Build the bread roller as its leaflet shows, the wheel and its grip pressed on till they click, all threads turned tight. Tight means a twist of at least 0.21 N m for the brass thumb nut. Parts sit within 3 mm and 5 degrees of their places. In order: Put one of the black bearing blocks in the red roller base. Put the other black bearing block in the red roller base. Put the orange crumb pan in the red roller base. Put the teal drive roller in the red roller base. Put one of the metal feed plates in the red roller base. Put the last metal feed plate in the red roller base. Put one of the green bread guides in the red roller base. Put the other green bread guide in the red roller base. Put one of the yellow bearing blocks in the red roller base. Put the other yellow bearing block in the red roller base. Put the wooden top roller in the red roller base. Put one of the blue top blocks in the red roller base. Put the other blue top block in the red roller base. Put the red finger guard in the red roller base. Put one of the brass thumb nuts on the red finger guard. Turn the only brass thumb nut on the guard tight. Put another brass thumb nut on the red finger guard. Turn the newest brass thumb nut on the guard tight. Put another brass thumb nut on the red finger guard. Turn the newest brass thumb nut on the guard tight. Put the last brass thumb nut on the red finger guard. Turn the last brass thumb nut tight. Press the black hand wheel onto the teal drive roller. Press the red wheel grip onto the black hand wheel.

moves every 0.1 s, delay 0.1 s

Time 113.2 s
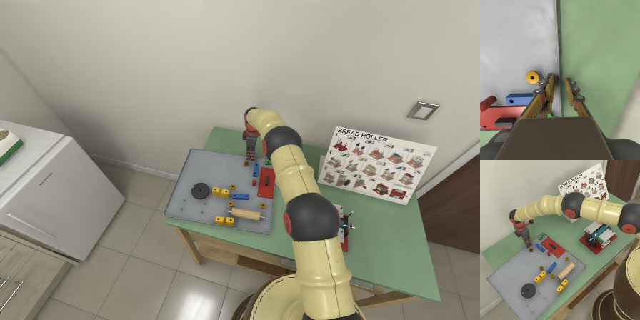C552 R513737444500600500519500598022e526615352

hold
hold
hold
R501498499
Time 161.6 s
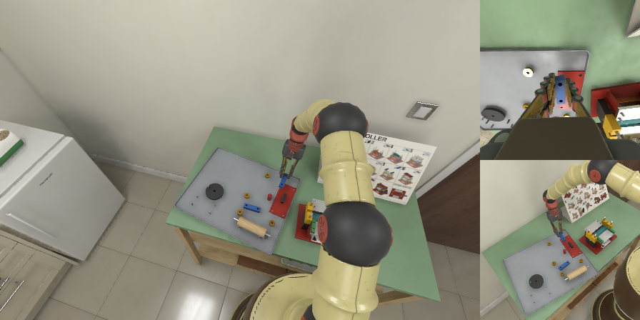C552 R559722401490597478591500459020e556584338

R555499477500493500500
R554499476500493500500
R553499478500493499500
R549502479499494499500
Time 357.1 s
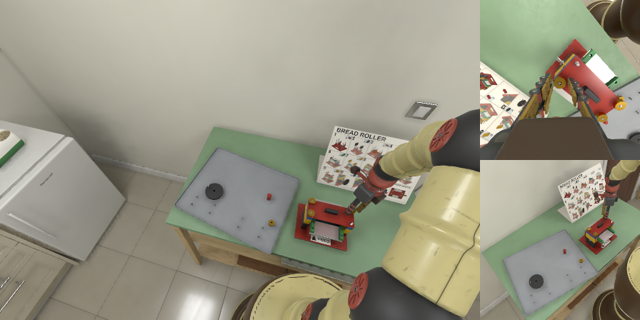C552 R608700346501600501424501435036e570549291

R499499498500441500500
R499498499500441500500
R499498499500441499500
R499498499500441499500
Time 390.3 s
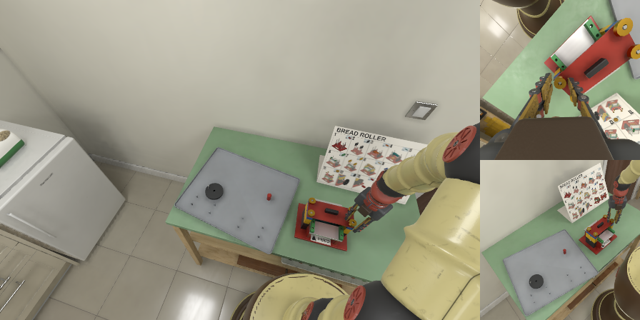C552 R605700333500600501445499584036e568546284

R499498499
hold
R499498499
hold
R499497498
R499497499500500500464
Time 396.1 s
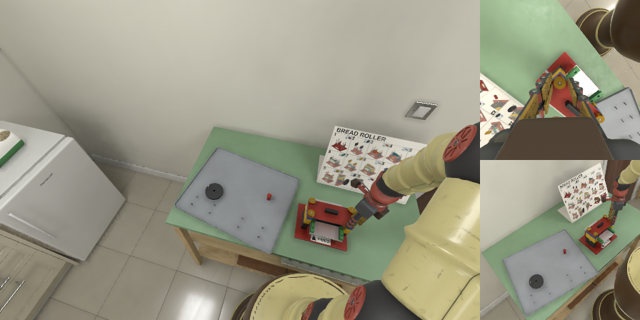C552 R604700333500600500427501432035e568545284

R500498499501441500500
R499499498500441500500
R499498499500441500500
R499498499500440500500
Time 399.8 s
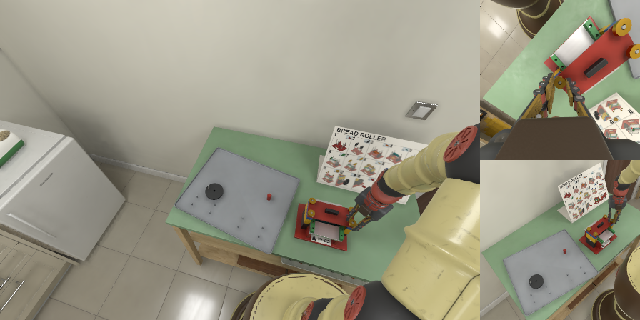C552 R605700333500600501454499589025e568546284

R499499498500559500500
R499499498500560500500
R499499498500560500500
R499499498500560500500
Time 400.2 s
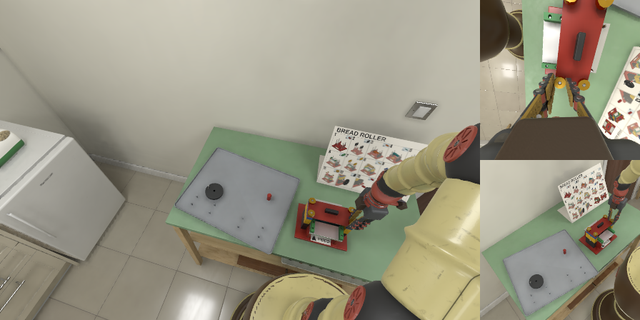C552 R605700333500600501532499595024e568545284

R498499498500559501500
R498499498500559501500
R498499498500559501500
R498499498500559500500
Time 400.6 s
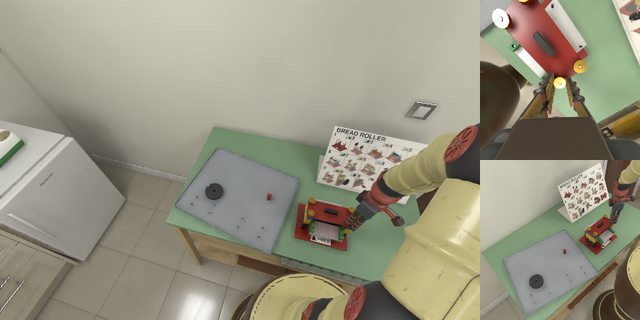C552 R604700333500600501591499541024e567545284

R498499499500559501500
R499499499500560501500
R499499499500560501500
R499499499500559501500
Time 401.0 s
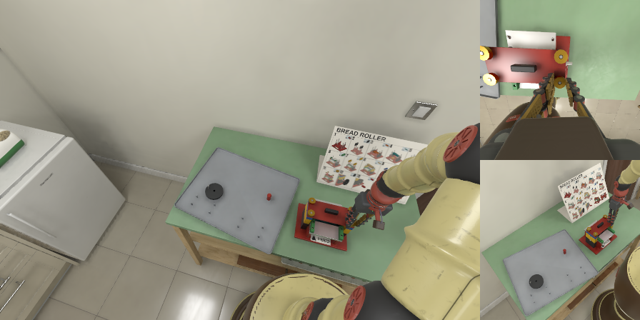C552 R604700333501600501592500461024e568545284

R499499499500559501500
R499499499500560501500
R499499499500560501500
R499499499500559500500
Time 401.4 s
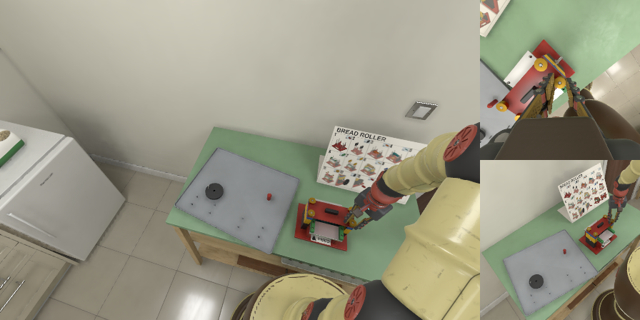C552 R604700333500600500533500406024e568545284

R499499499500559500500
R499499499500559500500
R500499499500559500500
R500499498500559500500
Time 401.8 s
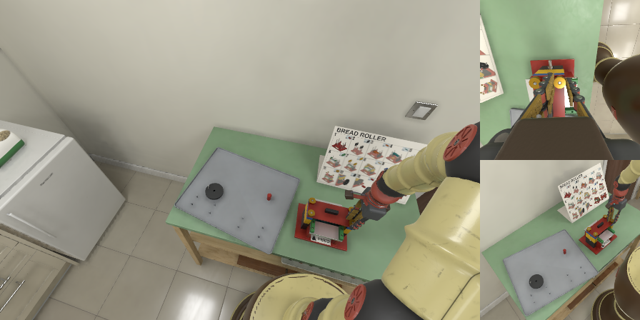C552 R604700333500600501454501411024e568545284

R500499498500560500500
R500499498500560500500
R500499498500559500500
R500499498500559500500
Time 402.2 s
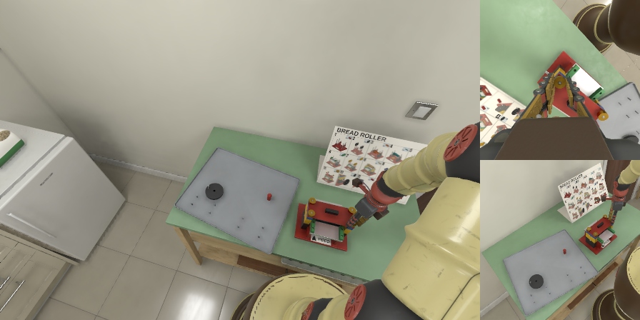C552 R605700333500600501404500474024e568545284

R499499498500559500500
R499499498500547500511
R499499498500525500500
R499499498500508500500
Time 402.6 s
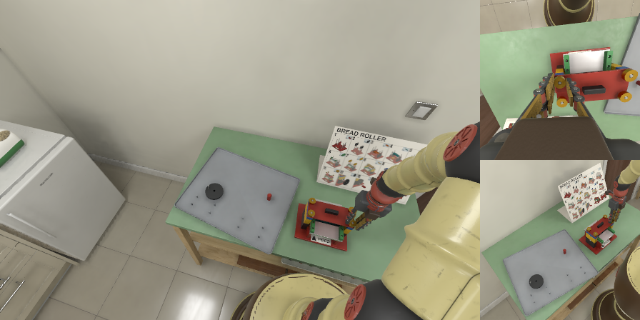C552 R604700333501600501410500543024e568545284

hold
hold
hold
hold
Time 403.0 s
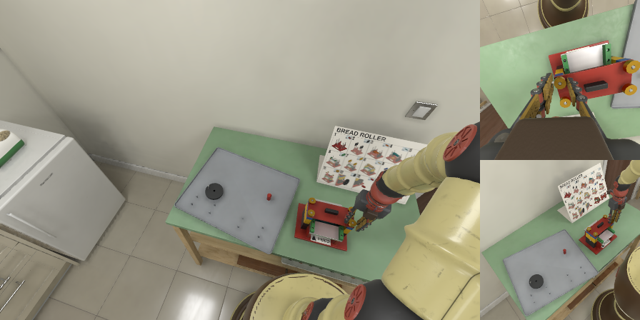C552 R604700333500600501411500546036e568545284

R499498499
R499498499500487500500
R499498499500466500500
R499498499500448500500
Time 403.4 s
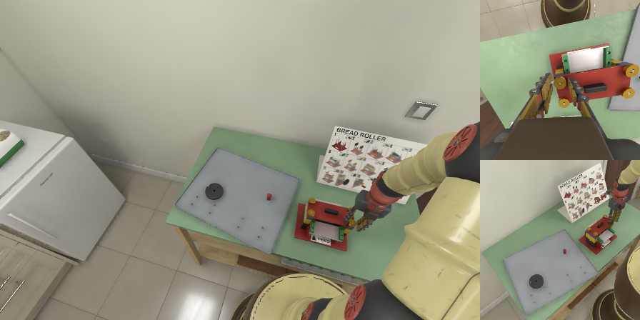C552 R604700333500600501404500527036e568545284

R499499499500442500500
R499499499500441500500
R499499498500441500500
R499498498501440500500
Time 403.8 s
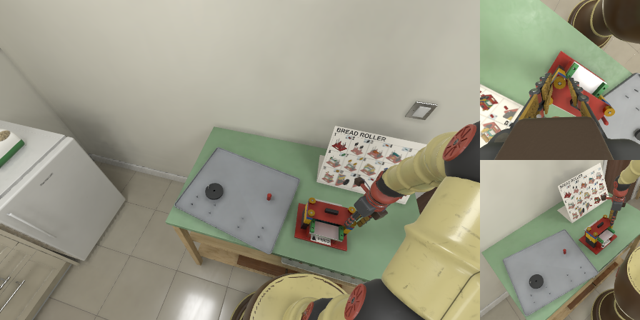C552 R604701333500600500414500449036e568546284

R499498498501441500500
R500498499500441500500
R500498499500441499500
R499498500500440499500
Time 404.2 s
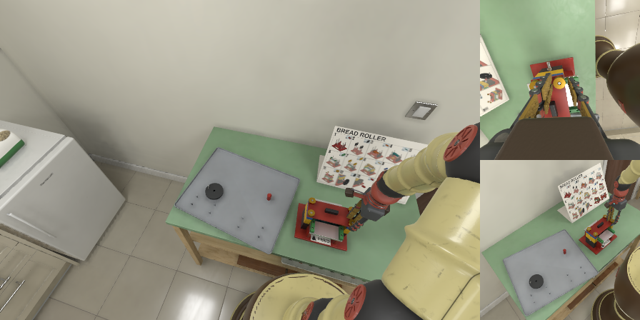C552 R605700333500600501479501402036e568546284

R499499499500441500500
R499499499500441500500
R499499499500441500500
R499498498500441500500
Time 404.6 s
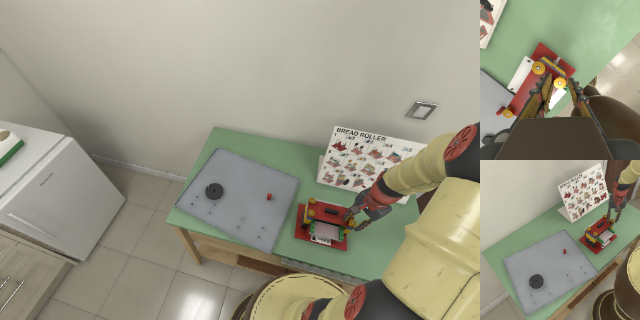C552 R604701333500600501558501418036e568546284

R499498498500441500500
R499498499501441500500
R499498499501440499500
R499498499500440499500
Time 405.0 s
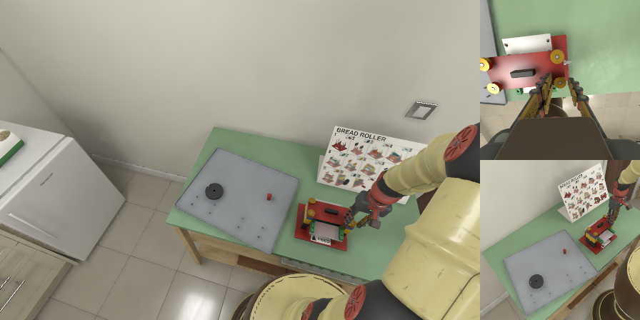C552 R604700333500600501599500487036e568546284

R499499499500441499500
R499499499500441500500
R499499499500441500500
R500498499500441500500
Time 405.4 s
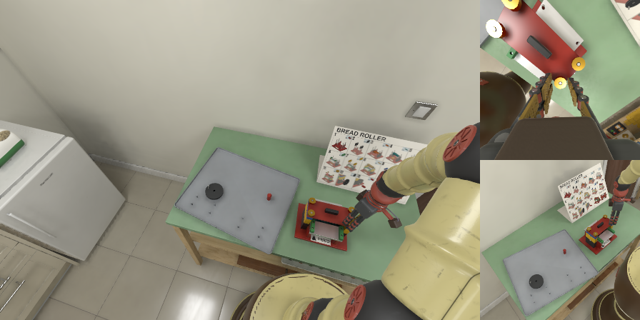C552 R604701333500600501577500564036e568546284

R499498499501441500500
R499498499501441500500
R499498498500441499500
R499498499500441499500
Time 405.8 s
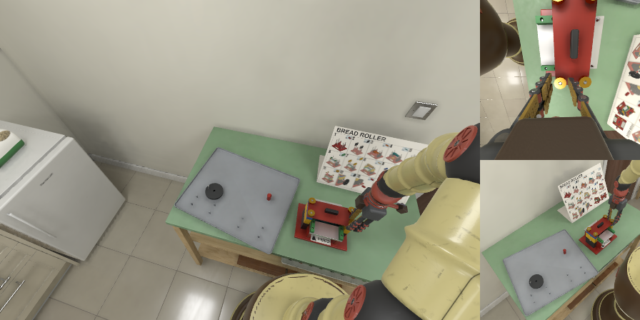C552 R604700333500600501506499600036e568546284

R499499499500441499500
R499499499501453500500
R499499499500475500500
R499498499500492500500
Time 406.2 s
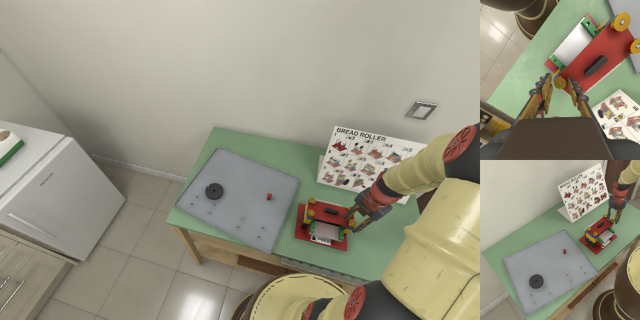C552 R604701333500600501446499584036e568546284

hold
hold
R499498498500501500464
hold
hold
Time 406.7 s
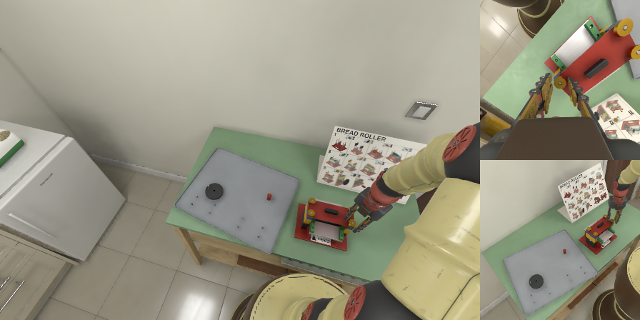C552 R604700333500600500445500584036e568546284

hold
hold
hold
hold
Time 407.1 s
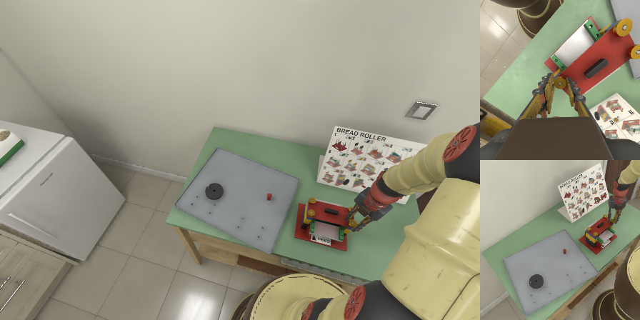C552 R604700333500600500445500584026e568546284

hold
hold
hold
R500499498500504500500
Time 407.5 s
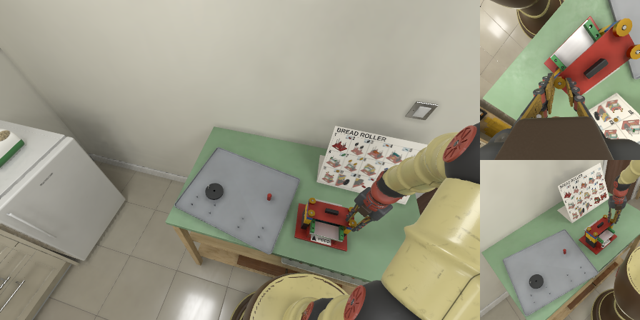C552 R604700333500600501445499584025e568546284

R500499498500523500500
R500499498500544500500
R500499498500556500500
R500499498500559500500
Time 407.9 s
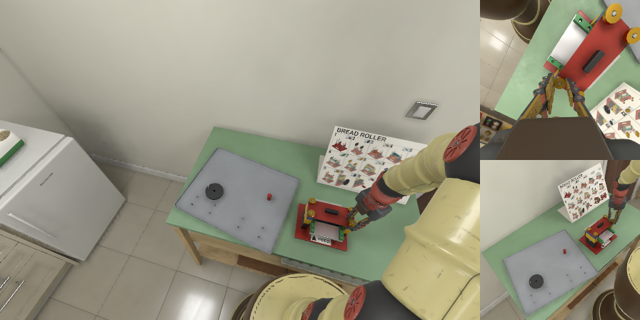C552 R605700333500600501482499598025e568546284

R500499498500560500500
R500499497500560500500
R499499497500560500500
R499499497500560501500
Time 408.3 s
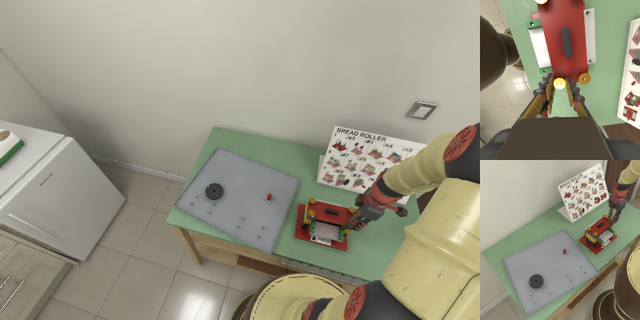C552 R605700333500600501559499581025e568546284

R499499497500560501500
R499499497500560501500
R499499497499560500500
R498499498499560501500
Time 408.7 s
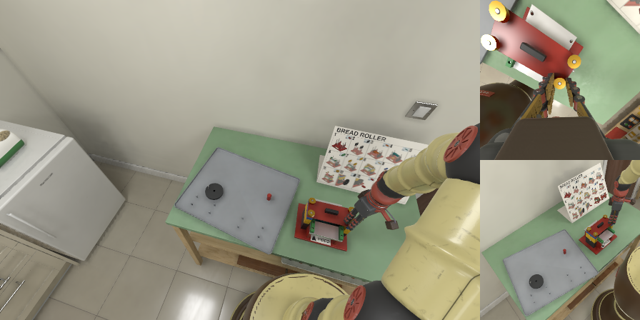C552 R605700333500600502599499511025e568546284

R498499498499560501500
R498499498500560501500
R498499498500560501500
R498499498500559501500
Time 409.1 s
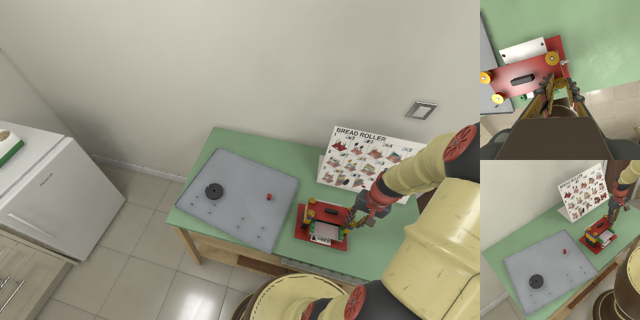C552 R605701333501600501576500435025e568546284

R498499498500559501500
R498499499500559501500
R498499499500560501500
R498499499501560500500
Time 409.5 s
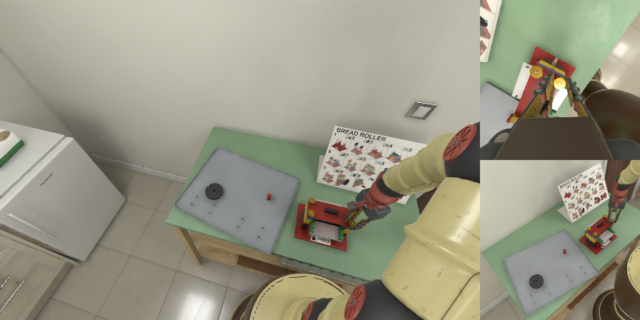C552 R604701333500600500504500400025e568546284

R499499499500559500500
R499499499500559500500
R499499499501559500500
R499499499500559500500
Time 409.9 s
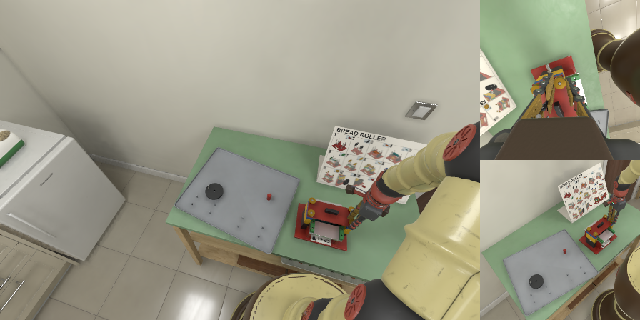C552 R605701333500600500429500429025e568546284

R499499499500559500500
R499499499500559500500
R500499499500560500500
R500499499500556500511
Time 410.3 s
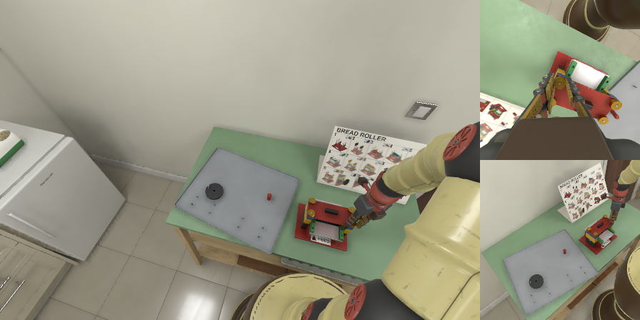C552 R604701333500600500400500504025e568546284

R500499499500537500500
hold
hold
hold
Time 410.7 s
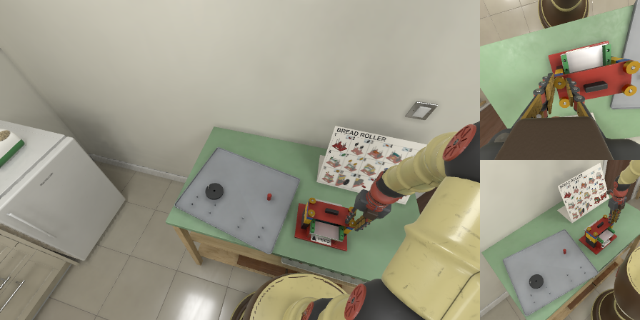C552 R605701333500600500411500545025e568546284

hold
hold
hold
R498498499501496500500
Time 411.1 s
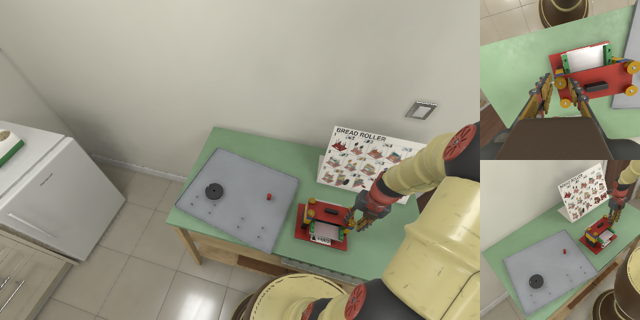C552 R604701333500600500411500545036e568546285

R499498499501478500500
R499498498500457500500
R499498498500444500500
R499499499500441500500
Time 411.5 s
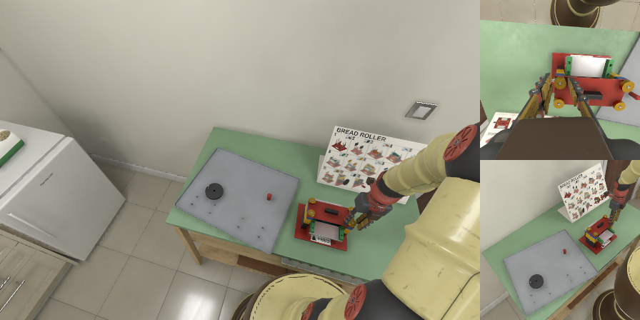C552 R604701333500600501400500498036e568546284

R499499499500441499500
R499498499500441499500
R499498499500442500500
R499498499500442500500
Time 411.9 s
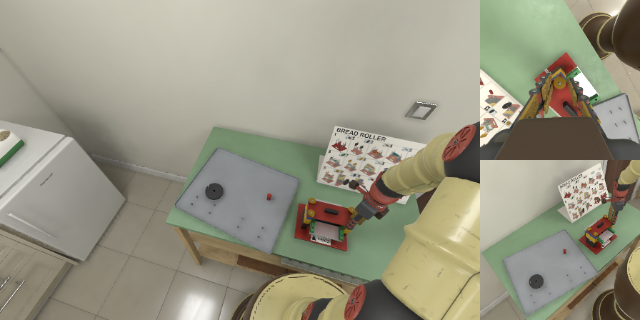C552 R604701333500600500433501425036e568546284

R500499499500442500500
R499498499501441500500
R499498498500441500500
R499498498500441500500
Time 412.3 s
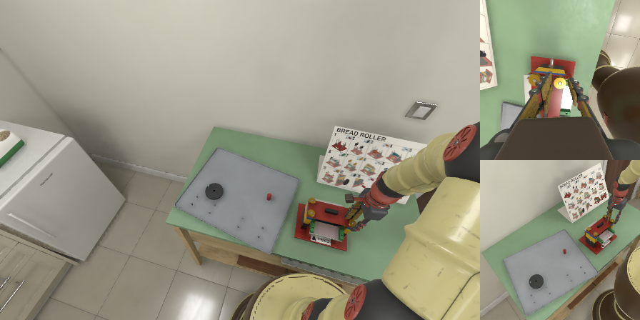C552 R604701333500600501508501400036e568546284

R499499499500441500500
R499499499500442500500
R499499499500442499500
R499498499501442499500
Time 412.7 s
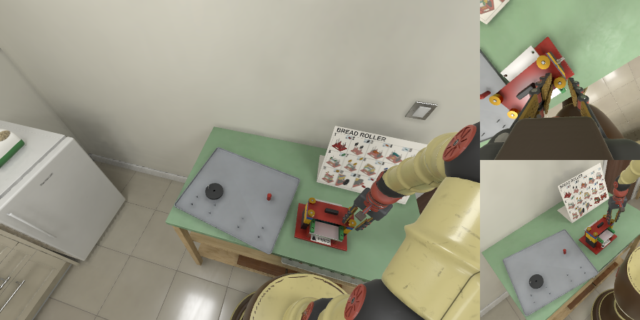C552 R604701333500600500578500438036e568546284

R499498499501441500500
R499498498500445500500
R500499499500464500500
R499499499500485500500
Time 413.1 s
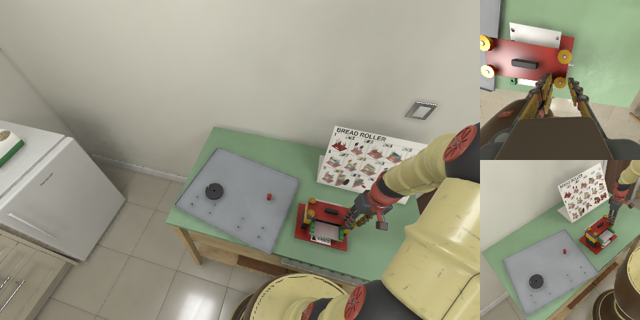C552 R604701333500600501600500503036e568546284

hold
R499498499
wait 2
R499498499
R499497499500500499464
hold
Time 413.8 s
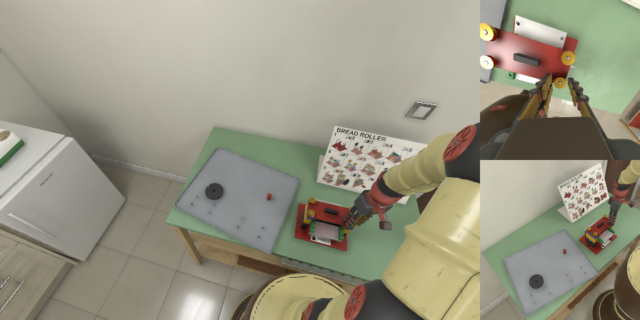C552 R604701333500600501600500505036e568546284

R499498499500500500500
hold
hold
hold
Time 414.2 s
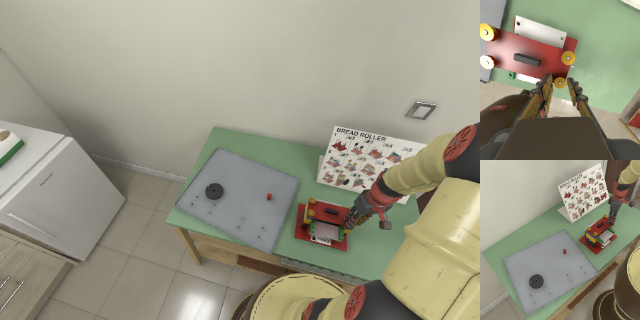C552 R605700333500600501600500506027e568546284

hold
hold
hold
hold
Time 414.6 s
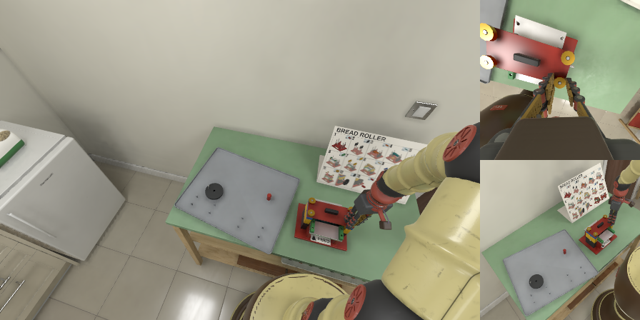C552 R604701333500600501600500506025e568546284

R499498499500511500500
R499498499500531500500
R499498499500547500500
R499498500500553500500
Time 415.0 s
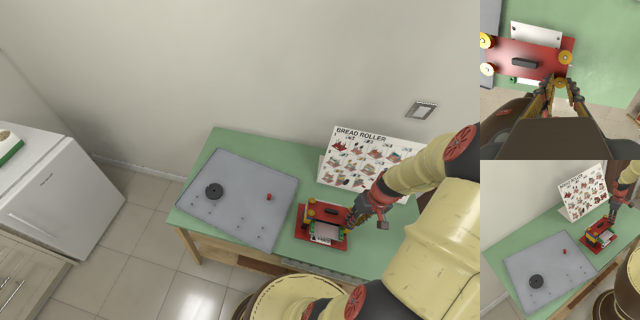C552 R604701333500600500598500479024e568546284

R499498500500553500500
R499498500500553500500
R499498500501554500500
R499498500501554500500
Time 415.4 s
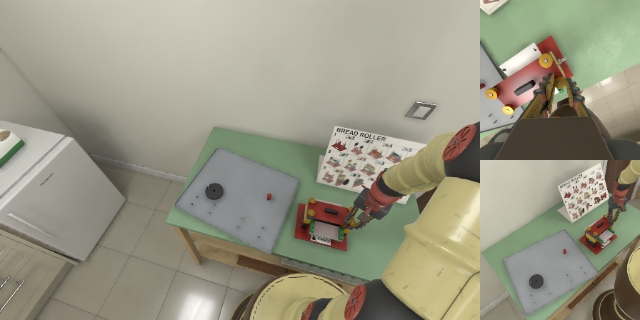C552 R604701333500600500558500419024e568546285

R499498500500554500500
R500498500500553500500
R500498500500553500500
R500498499500554500500
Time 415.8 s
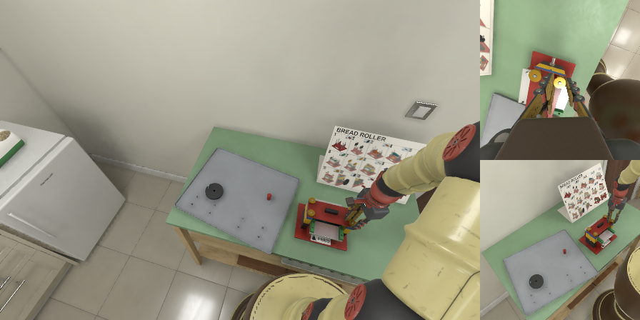C552 R604701333500600500488500401024e568546285

R500498499500554500500
R500498499500554500500
R500499499500554500500
R500499498500554500500
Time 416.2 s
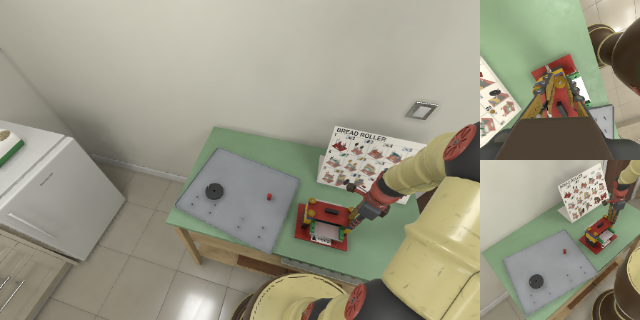C552 R605701333500600500424500435025e568546284

R500499498500555500500
R500499498500556500500
R500499499500544500512
R500498499500523500500
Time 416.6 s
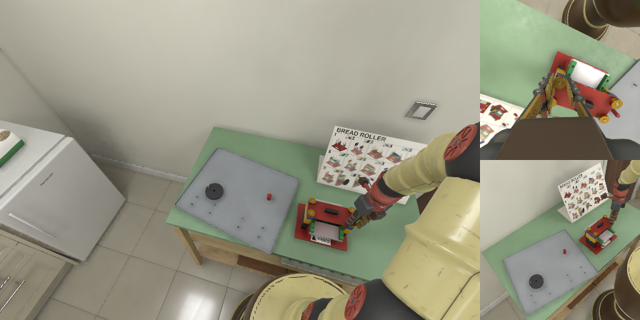C552 R605701333500600501400500503025e568546285

R500498498500508499500
hold
hold
R499499499
